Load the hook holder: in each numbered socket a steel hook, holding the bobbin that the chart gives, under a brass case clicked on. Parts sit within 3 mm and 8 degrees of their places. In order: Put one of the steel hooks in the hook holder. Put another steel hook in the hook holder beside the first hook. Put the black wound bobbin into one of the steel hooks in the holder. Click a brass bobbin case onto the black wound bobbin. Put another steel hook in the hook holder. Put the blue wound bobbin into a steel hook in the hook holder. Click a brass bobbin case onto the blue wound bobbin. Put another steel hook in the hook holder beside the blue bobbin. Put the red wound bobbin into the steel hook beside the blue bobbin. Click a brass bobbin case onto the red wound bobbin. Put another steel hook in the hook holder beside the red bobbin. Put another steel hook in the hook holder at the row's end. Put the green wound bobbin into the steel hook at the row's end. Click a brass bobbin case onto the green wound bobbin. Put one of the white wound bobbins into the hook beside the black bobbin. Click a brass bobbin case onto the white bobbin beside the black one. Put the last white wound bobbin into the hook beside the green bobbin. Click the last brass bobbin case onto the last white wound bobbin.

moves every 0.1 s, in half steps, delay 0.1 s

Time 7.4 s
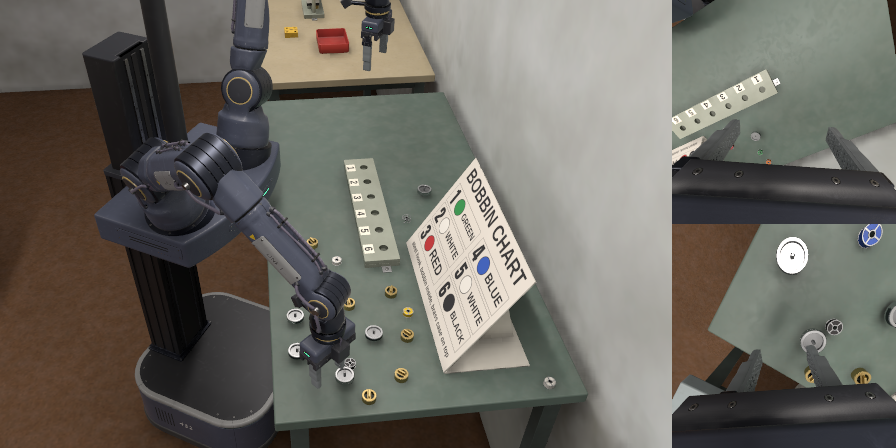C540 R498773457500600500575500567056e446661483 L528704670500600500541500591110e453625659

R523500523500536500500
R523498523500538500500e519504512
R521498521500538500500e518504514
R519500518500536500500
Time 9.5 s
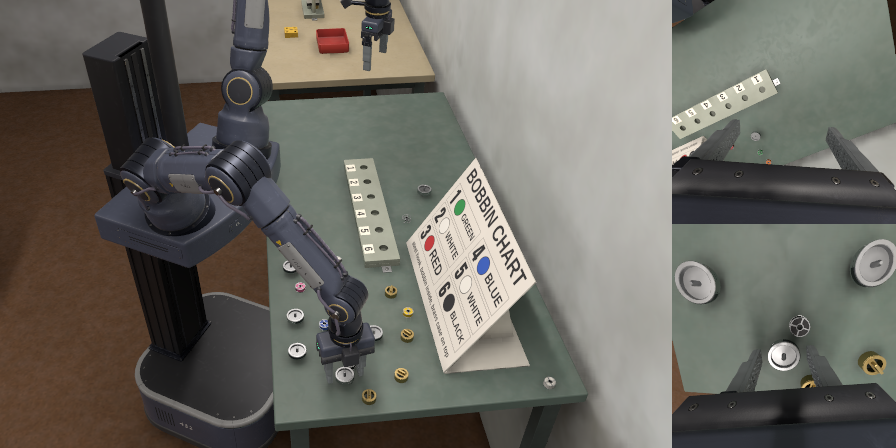C540 R505784464500600500596500528056e456668487 L528704670500600500541500591110e453625659

R497498500500500500460
hold
R499500501500500500460
R499500501500500500460
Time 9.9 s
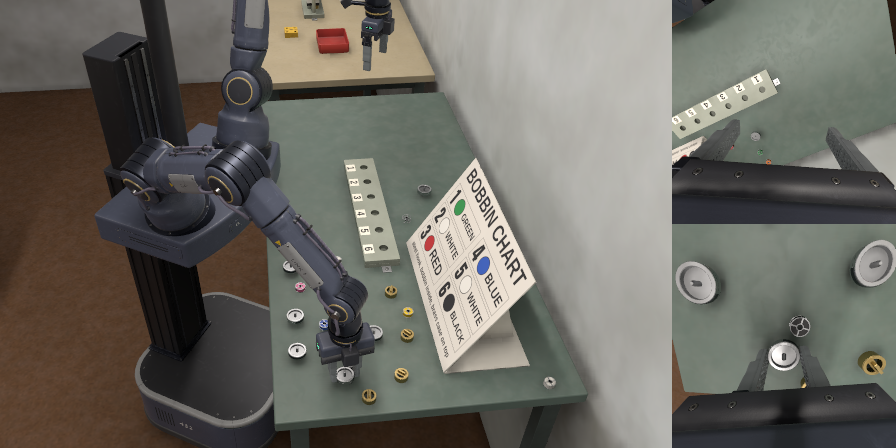C540 R505784464500600500596500528039e456668487 L528704670500600500541500591110e453625659

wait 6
R499478501500494500500
R500456503500486500500
R503432516500478500500
R505428539500474500500
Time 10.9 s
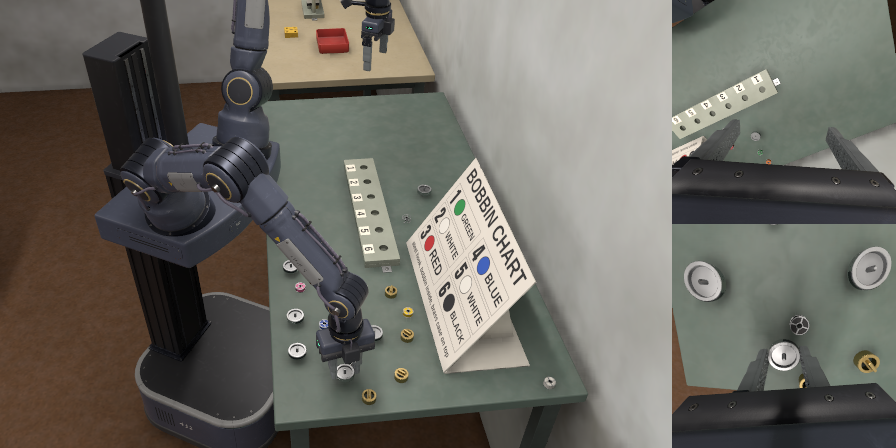C540 R505778464500600500594500534039e454663488 L528704670500600500541500591110e453625659

R512442567500472500500
R517466592500472500500
R521484607500472500500
R521494607500472500500
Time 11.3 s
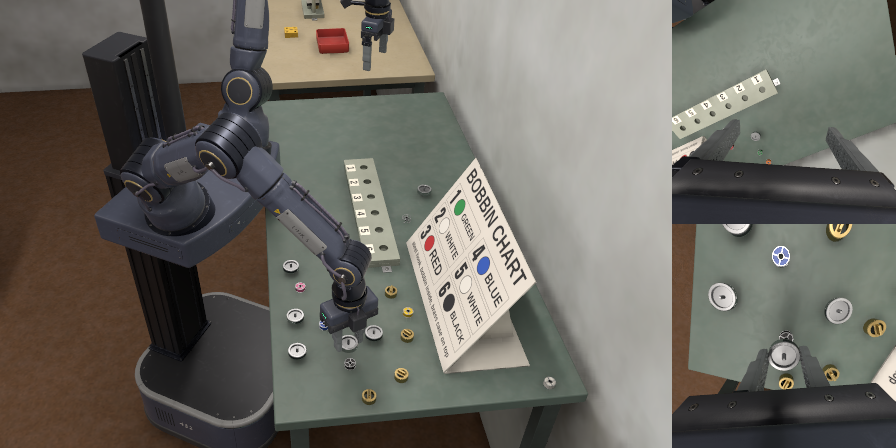C540 R509768481500600500584500554039e454655496 L528704670500600500541500591110e453625659

R522498609500472500500
R519498606501472499500
R521498607501472499500
R521498607500472500500e525500540
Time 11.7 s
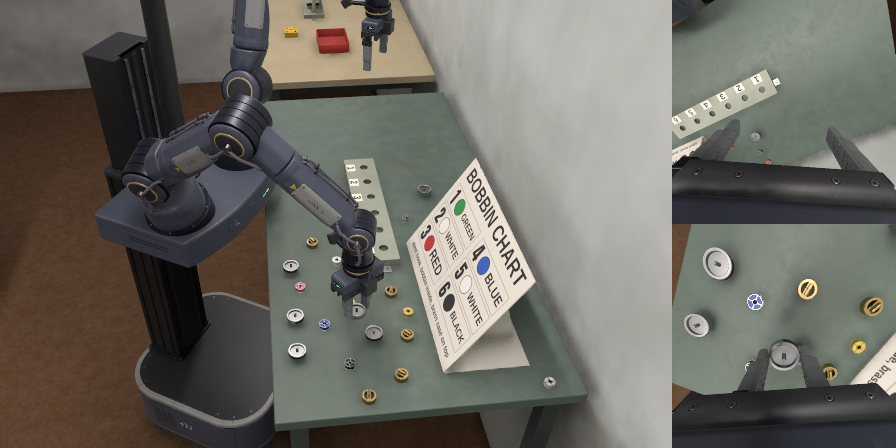C540 R513768501500600500574500568039e458653505 L528704670500600500541500591110e453625659

R522498609500472500500
R519498606500472500500
R519498609501472499500
R519498609500472500500
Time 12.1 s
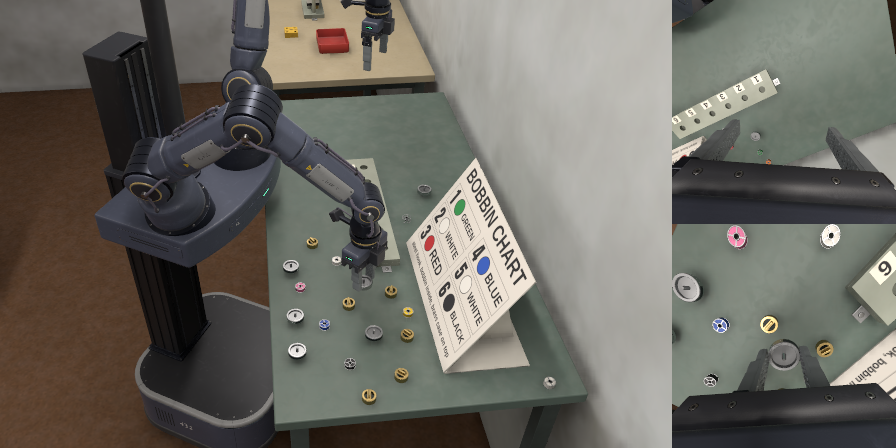C540 R518768526500600500556500583039e464654515 L528704670500600500541500591110e453625659

R521498605500472500500
R521498607500472500500
R519498609501472499500
R521496610501472499500
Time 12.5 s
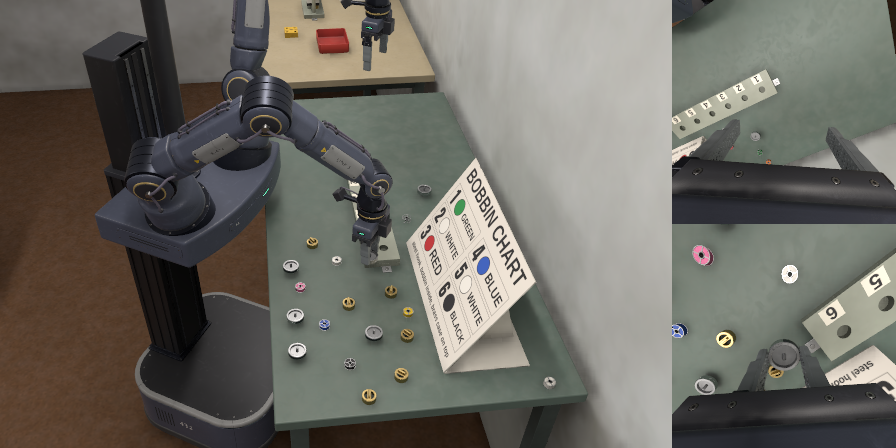C540 R523768548500600500539500592039e469656526 L528705670500600500541500591110e453625659

R521498607500472500500
R520498603500472500500
R517498597500472500500
R515496583501474499500
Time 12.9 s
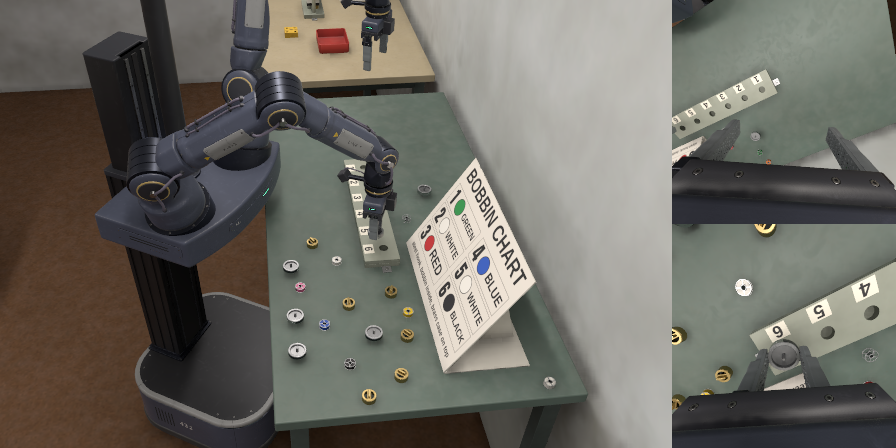C540 R527768569500600500520500598039e474661538 L528705670500600500541500591110e453625659

R512498564501476499500
R508498542501482499500
R503498521500490500500
R498498507500496500500
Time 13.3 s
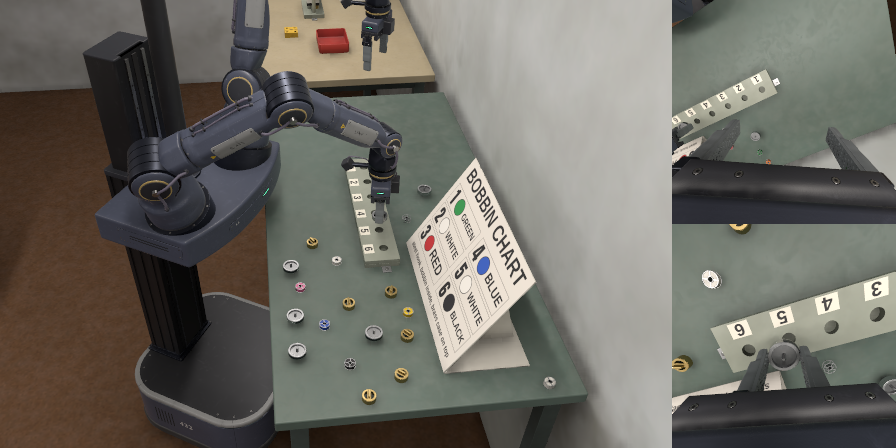C540 R529768579500600500508500600039e476664544 L528705670500600500541500591110e453625659

R497498500
hold
hold
hold
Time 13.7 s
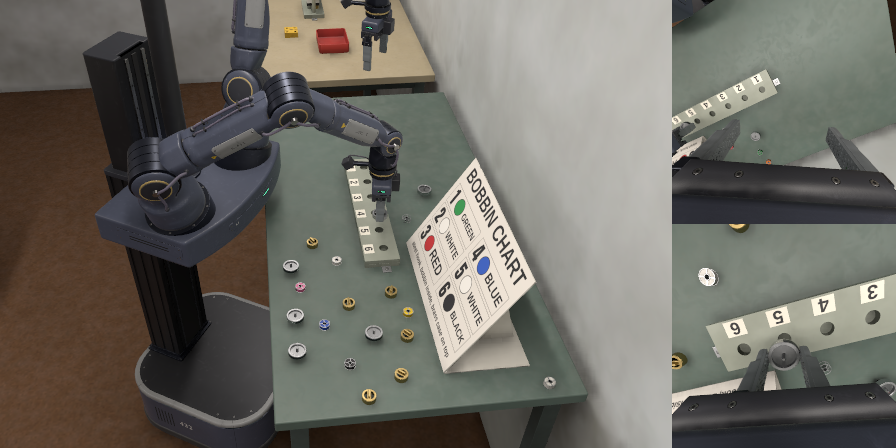C540 R529768579500600500507500600039e476664544 L528705670500600500541500591110e453625659

hold
hold
hold
R497498497
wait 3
R499518501
R497536503
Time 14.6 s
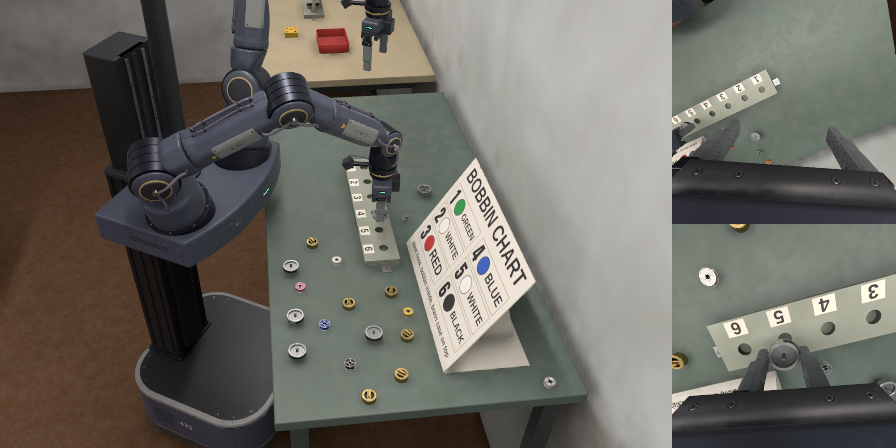C540 R529768579500600500507500600039e476665544 L528705670500600500541500591110e453625659

R499542501
R499534499
R499524499
R496520498e509518498
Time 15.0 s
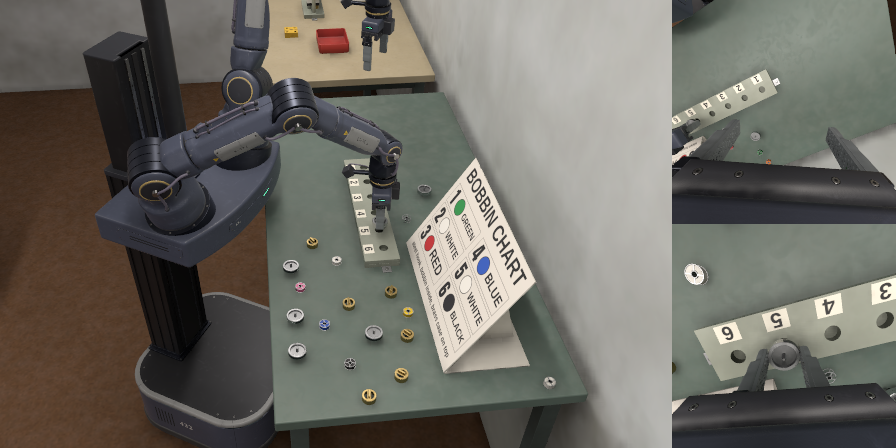C540 R529777579500600500507500600039e478669545 L528705670500600500541500591110e453625659

R497516500
R497516500
R497508500
hold
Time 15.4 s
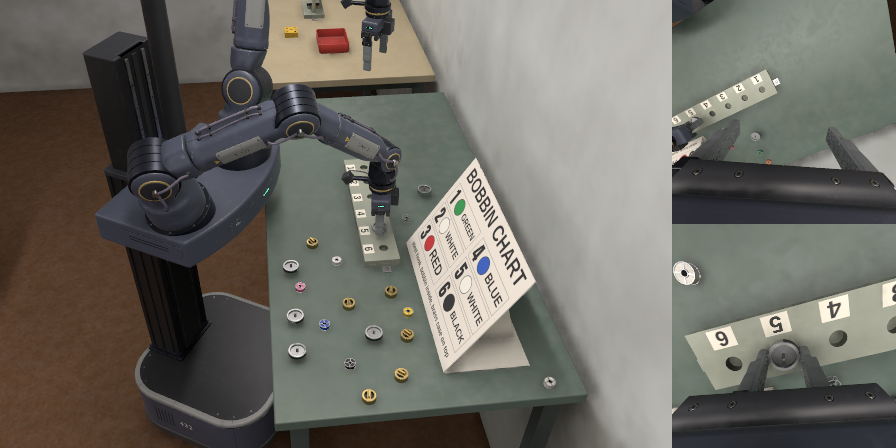C540 R529780580500600500507500600039e479672545 L528705670500600500541500591110e453625659

hold
R499500499500500500517
hold
hold
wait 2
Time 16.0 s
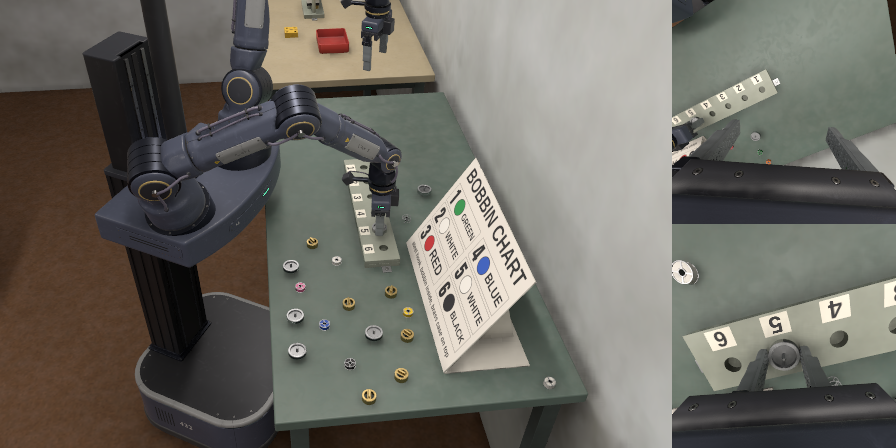C540 R529780580500600500507500600054e479672545 L528705670500600500541500591110e453625659

hold
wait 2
R497476500500502500500
R496456496500506500500
R495448470500508500500
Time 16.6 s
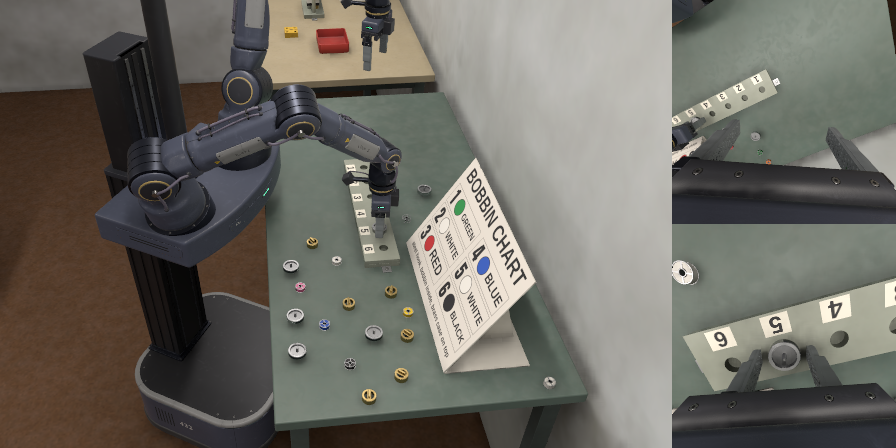C540 R529776579500600500509500600056e478669545 L528705670500600500541500591110e453625659

R491456439500510500500
R490474410500510500500
R490490396500510500500
R488500390500510500500
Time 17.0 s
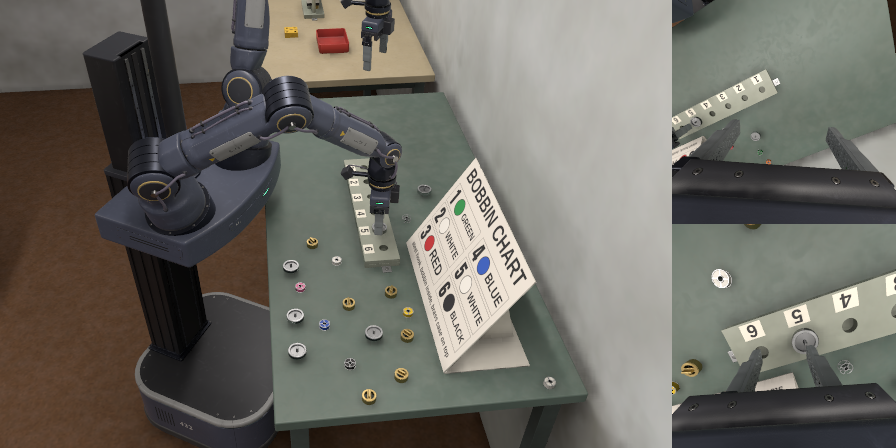C540 R528771566500600500515500599056e474662534 L528704670500600500541500591110e453625659

R489500392500510500500
R488502390500510500500
R489502389500512500500
R487502389500512500500
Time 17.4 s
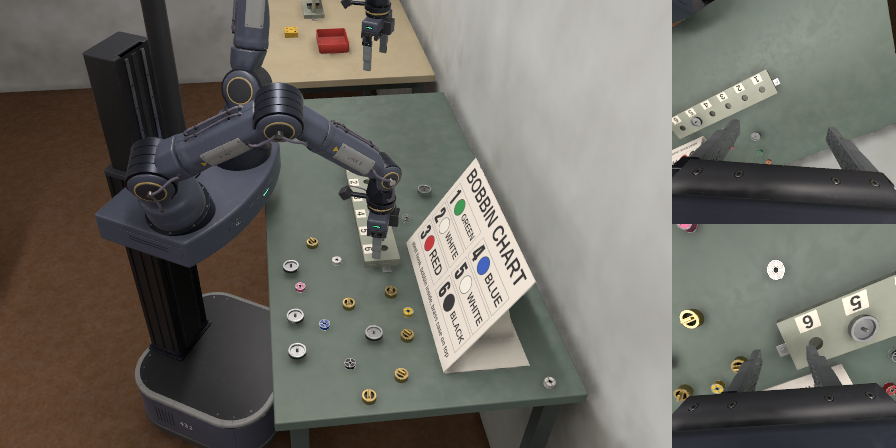C540 R526771544500600500522500598056e471660521 L528705670500600500541500591110e453625659

R489502389500510500500e480502435
R489502392500510500500e481506437
R489502392500510500500e481508442
R488502390499510499500e479508446
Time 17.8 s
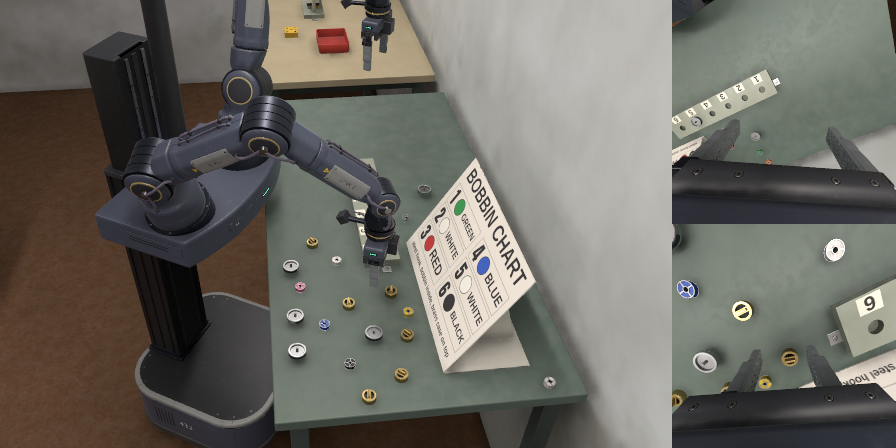C540 R524772522500600501529499596056e466661508 L528704670500600500541500591110e453625659

R488504393497510500500e479512449
R489502400500512500500e483514454
R489502413500512500500e484514461
R491500433500510500500
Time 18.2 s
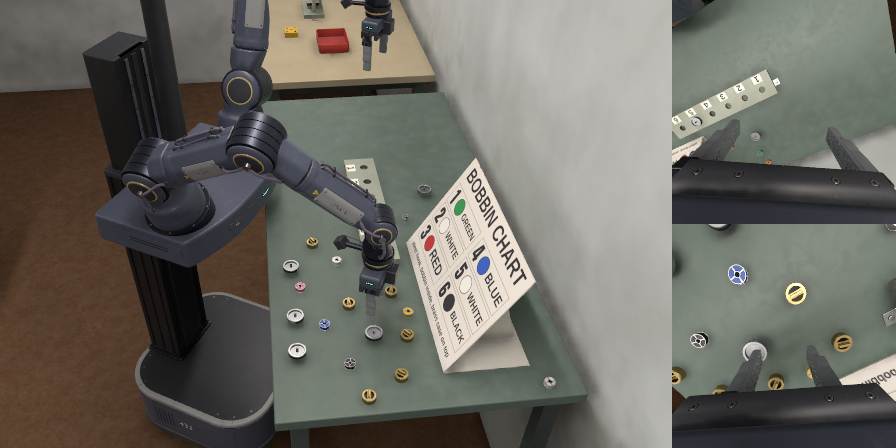C540 R522773500500600500537500593056e462663499 L528704670500600500541500591110e453625659

R494500454500506500500
R498498477
hold
hold
